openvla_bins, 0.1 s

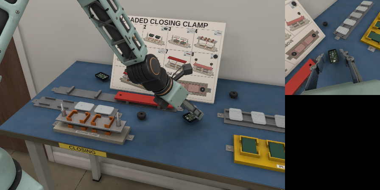R 160 47 843, 56 40 72, 57 44 -69, 58. Base. Camera 549, 0 -84 -54

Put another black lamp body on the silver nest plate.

128 132 131 128 128 128 108 128 128 128
